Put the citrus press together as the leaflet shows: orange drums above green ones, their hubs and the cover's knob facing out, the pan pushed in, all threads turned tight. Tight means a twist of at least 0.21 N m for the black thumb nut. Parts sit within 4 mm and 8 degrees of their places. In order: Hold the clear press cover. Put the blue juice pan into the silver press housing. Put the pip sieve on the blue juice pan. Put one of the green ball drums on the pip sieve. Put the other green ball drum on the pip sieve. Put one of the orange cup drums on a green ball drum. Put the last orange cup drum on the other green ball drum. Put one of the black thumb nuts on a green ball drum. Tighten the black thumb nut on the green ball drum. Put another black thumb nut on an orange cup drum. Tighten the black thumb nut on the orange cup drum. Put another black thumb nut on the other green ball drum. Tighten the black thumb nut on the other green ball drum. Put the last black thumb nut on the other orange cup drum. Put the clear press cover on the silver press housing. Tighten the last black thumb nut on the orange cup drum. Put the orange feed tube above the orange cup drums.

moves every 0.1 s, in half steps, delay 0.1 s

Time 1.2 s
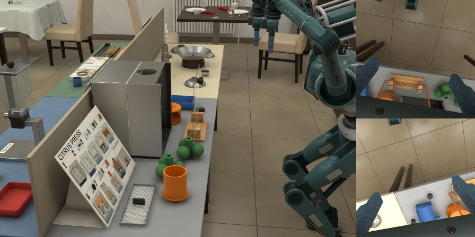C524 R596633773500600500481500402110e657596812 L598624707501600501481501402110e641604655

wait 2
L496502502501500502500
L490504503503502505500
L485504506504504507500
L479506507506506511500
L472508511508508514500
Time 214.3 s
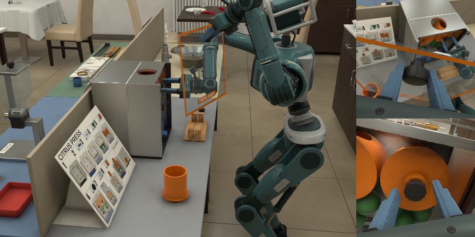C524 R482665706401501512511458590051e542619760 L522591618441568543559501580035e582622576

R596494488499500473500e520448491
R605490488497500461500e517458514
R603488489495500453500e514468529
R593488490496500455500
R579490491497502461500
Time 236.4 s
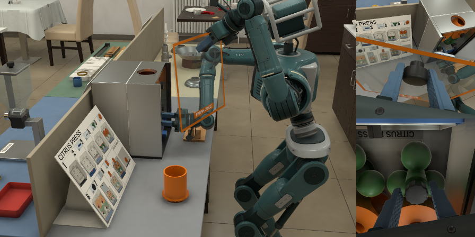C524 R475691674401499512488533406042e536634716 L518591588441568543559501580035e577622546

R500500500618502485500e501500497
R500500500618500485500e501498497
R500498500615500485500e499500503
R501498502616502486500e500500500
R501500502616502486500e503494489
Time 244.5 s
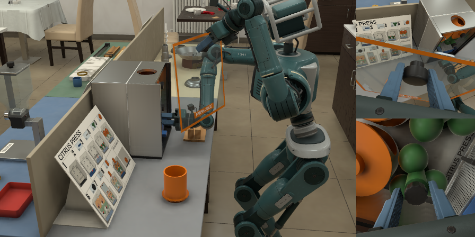C524 R475691674401499513506583555041e537631712 L518591588441568543559501580035e577622546

R500500500500500500460
R501500502500500500461
hold
R500498500488500502500
R500498500447498507500
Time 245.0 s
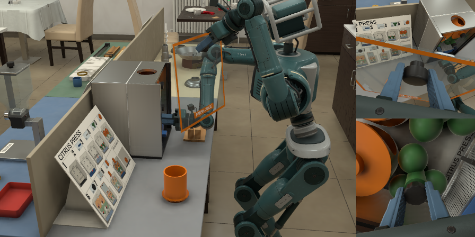C524 R475691674401499513506583555030e537631712 L518591588441568543559501580035e577622546

R500498500405498514500
R501498502385500515500
R501498502385500515500
R500498500385498515500
R500498500385498515500
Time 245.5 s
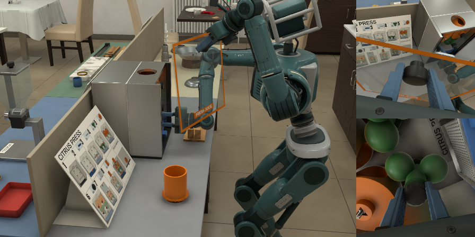C524 R475691674401499512495594467030e535637719 L518591588441568543559501580035e577622546

R500498500383500516500
R501498502383500516500
R501496502383498516500
R501496502383498516500
R501496502383498516500
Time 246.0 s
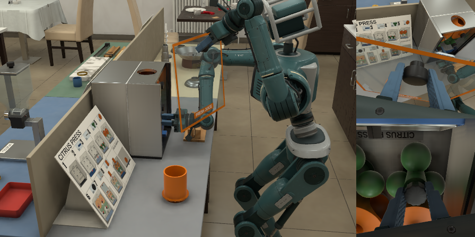C524 R475691674401499512488513402030e535637719 L518591588441568543559501580035e577622546

R501496502385498515500
R501496502385498515500
R501496502383498516500
R501496502383498516500
R501496502383498516500
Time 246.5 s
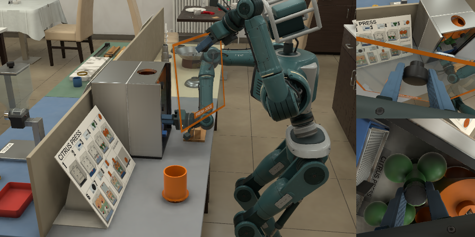C524 R475691674401500513493418444030e535637719 L518591588441568543559501580035e577622546

R502498504383498516500
R502498504383498516500
R502498504383500516500
R502498504386500517500
R502498504383500516500
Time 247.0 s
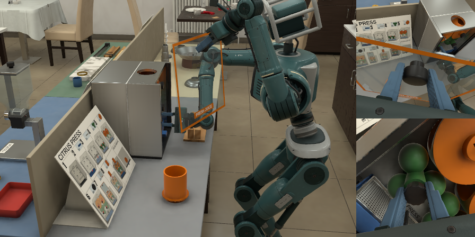C524 R475691674401500512506412547030e535636719 L518591588441568543559501580035e577622546

R502498504383500516500
R502498504385500515500
R501500502383500516500
R501500502382500515500
R501500502395500512500
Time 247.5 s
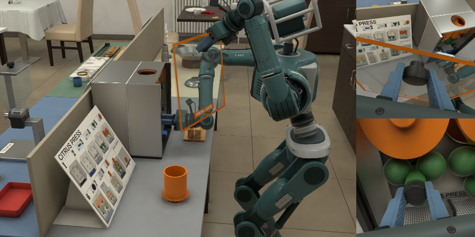C524 R475691674401499512512503599030e535636719 L518591588441568543559501580035e577622546

R501500502436500508500
hold
hold
R501500502500500500511
hold
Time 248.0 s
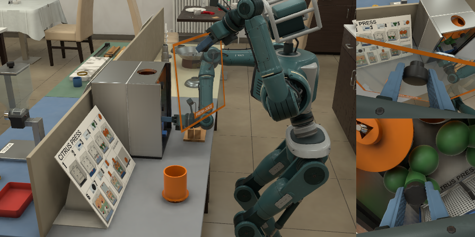C524 R475691674401499512511541591030e535637719 L518591588441568543559501580035e577622546

hold
hold
hold
R500498500530500497500
R500498500578500492500e504484486
R502500499607500487500e503490489
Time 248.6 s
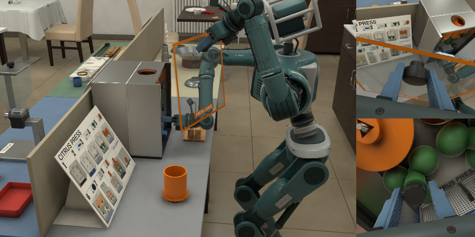C524 R475691674401499512511533594041e536636718 L518591588441568543559501580035e577622546

R500502500615502485500e502494492
R500500500615502485500e502496495
R500498500616502486500e500500500
R502500499616500486500e498504505
R500500500618500485500e500500500
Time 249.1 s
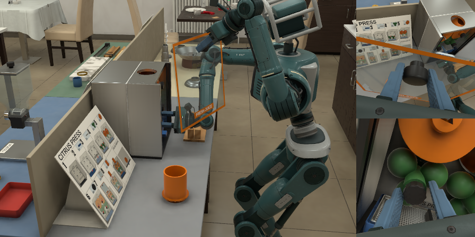C524 R475691674401499512510434575041e536634716 L518591588441568543559501580035e577622546

R501500502618502485500e501498497
R500498500618502485500e500500500
R500500500617502484500e499502503
R500500500615500485500e498504505
R501500502616500486500e500500500
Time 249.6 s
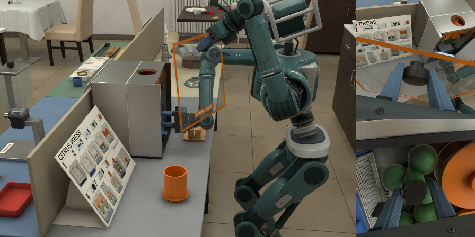C524 R475691674401499513498403475041e536634716 L518591588441568543559501580035e577622546

R501500502618500485500e501496497
R500498500618502485500e500500500
R500500500618502485500e500500500
R500500500615502485500e501498497
R500498500615500485500e500498500
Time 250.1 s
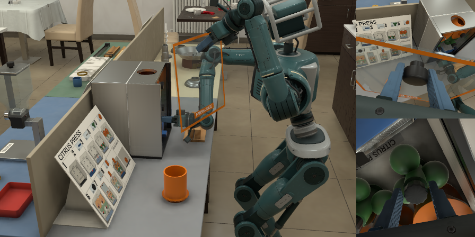C524 R475691674401499512488479403041e536634716 L518591588441568543559501580035e577622546

R500500500616500486500e499504503
R500500500618500485500e499502503
R500500500618502485500e501498497
R501498502616502486500e501498497
R503500501616502486500e500502500
